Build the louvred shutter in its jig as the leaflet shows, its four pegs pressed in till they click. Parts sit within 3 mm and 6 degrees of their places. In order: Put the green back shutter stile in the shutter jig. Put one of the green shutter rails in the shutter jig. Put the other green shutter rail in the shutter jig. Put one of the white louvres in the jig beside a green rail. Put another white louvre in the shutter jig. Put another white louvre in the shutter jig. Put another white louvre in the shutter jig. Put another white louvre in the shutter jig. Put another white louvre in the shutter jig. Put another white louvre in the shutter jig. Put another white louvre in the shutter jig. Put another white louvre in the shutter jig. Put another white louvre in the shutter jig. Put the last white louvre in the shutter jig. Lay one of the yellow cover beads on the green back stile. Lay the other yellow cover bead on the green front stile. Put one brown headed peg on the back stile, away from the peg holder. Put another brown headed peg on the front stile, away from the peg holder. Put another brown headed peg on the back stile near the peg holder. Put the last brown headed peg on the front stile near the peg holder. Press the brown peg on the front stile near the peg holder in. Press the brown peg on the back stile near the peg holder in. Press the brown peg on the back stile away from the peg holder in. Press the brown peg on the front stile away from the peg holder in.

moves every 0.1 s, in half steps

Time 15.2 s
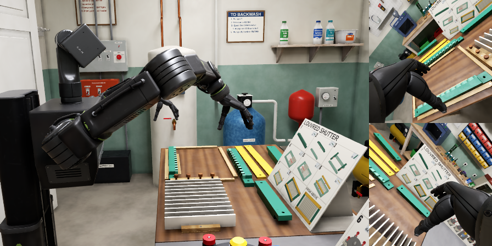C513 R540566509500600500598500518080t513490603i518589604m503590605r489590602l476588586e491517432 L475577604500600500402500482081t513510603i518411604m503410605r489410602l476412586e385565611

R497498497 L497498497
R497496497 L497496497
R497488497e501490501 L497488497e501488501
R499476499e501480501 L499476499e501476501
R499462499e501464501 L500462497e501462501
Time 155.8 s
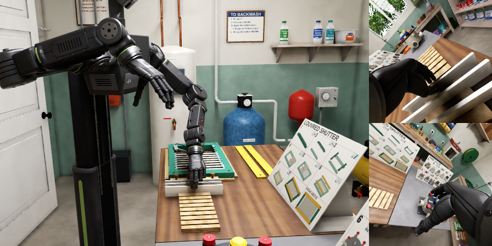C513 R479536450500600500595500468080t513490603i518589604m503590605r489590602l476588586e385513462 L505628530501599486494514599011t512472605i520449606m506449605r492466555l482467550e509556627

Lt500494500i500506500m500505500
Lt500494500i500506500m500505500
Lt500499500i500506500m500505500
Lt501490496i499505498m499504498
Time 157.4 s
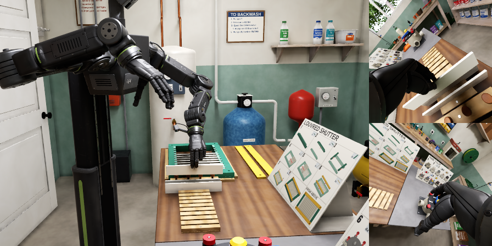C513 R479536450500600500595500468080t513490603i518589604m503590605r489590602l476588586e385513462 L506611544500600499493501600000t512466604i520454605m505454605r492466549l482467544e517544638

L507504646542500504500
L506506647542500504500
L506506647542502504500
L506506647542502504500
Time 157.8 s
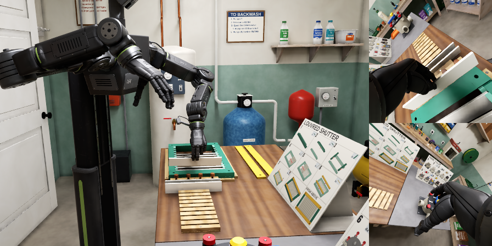C513 R479536451500600500595500468080t513490603i518589604m503590605r489590602l476588586e385513462 L507611564499598518493482598000t512466604i520454605m505454605r492465548l482466543e519536650

L509508647545500504500
L506508647545500504500e496458557
L509508647544500502500e492460555
L506508647542500504500e488464556
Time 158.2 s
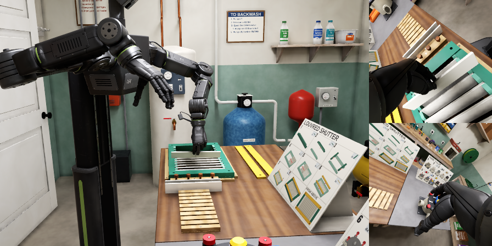C513 R479536451500600500595500468080t513490603i518589604m503590605r489590602l476588586e385513462 L509613591498590543494457590000t512466604i520454605m505454605r492465548l482466543e518530660

L507510649542500504500e483470555
L506512647541500505500e481474552
L503522644534500503500
L500532636527500502500
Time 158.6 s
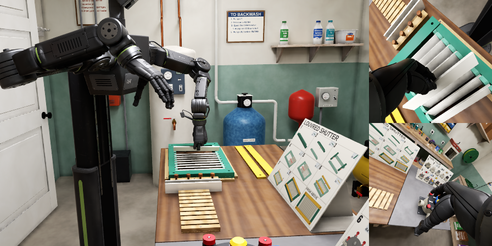C513 R479536451500600500595500468080t513490603i518589604m503590605r489590602l476588586e385513462 L510614615496579561495438579000t512466604i520454605m505454605r492465548l482466543e515525670

L498536613i494522488r500499499l500499499
L496534585
L496522551
L497512525
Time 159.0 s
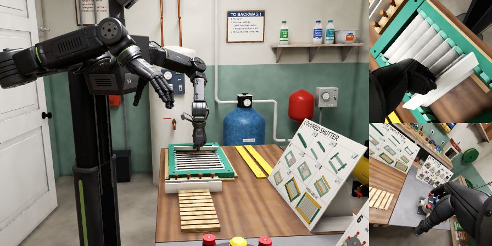C513 R479536451500600500595500468080t513490603i518589604m503590605r489590602l476588586e385513462 L510619631496575567495433574000t512466604i520455605m505454605r492465547l482465542e510525677

hold
hold
hold
hold
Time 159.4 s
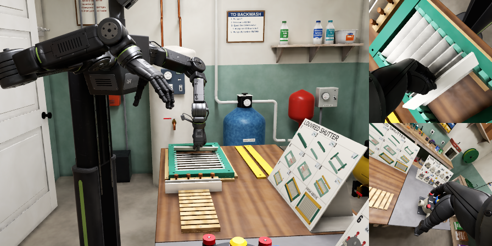C513 R479536451500600500595500468080t513490603i518589604m503590605r489590602l476588586e385513462 L510620632496574567495433574000t512466604i520455605m505454605r492465547l482465542e509525678

L497504511499494499500
L495508521499490499500
L495510524497490500500
L497512523
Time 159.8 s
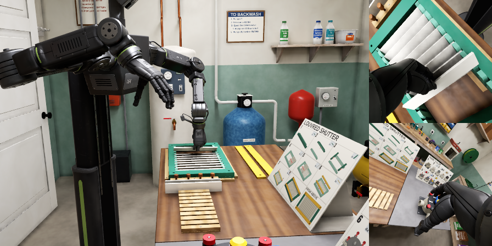C513 R479536451500600500595500468080t513490603i518589604m503590605r489590602l476588586e385513462 L509621634493575566492434574000t512466604i520455605m505454605r492465547l482465542e508525679

L498512516
L501510513499500501500
L504508510
L508504509
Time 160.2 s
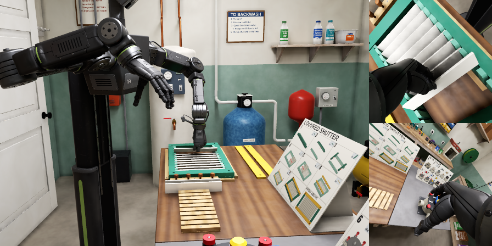C513 R479536451500600500595500468080t513490603i518589604m503590605r489590602l476588586e385513462 L510623636492575565492434575000t512466604i520455605m505454605r492465547l482465542e507525680

L506504509500502497500
L501504507
L496506507500502494500i494523487r499499500
L494510508500502494500
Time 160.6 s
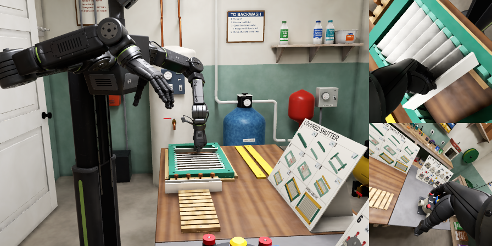C513 R479536451500600500595500468080t513490603i518589604m503590605r489590602l476588586e385513462 L510624637494575565491434575000t512466604i520455605m505454605r492464547l482465542e507525681

L493514515500504494500
L491518522
L493514521500504497500
hold
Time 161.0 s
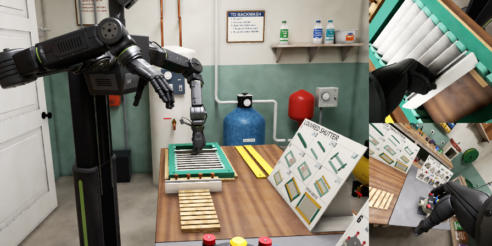C513 R479536451500600500595500468080t513490603i518589604m503590605r489590602l476588586e385513462 L509626640497575566492434575000t512466604i520455605m505454605r491464547l482465542e506526682

hold
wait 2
Lt506469483i496518491m499515491
Lt502489496i499506498m500505498
Lt500501500i500499500m500499500
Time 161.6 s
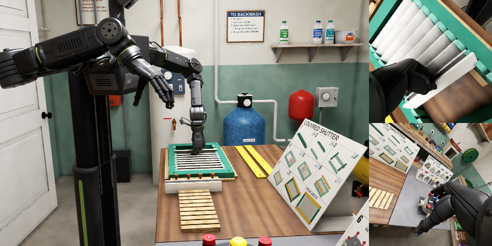C513 R479536451500600500595500468080t513490603i518589604m503590605r489590602l476588586e385513462 L509627640498575566492434575001t512467605i520454606m506453605r491464547l482465542e505526682

Lt500501500i500499500
Lt500501500i500498500m499498500
Lt500501500i500498500m499498500
Lt500505500i500495500m500494500r500501501l500500501
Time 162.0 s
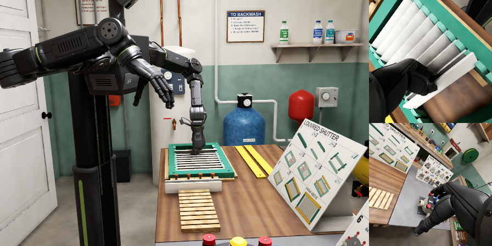C513 R479536451500600500595500468080t513490603i518589604m503590605r489590602l476588586e385513462 L509627640498575566492434575006t512470605i520451606m504451605r491464547l482465542e505526682

Lt500506500i500495500m500494500l501502502
Lt500504500m501493500r500502505l500501503
Lm501493501r500501503l501502505
Lt501500500r500501506
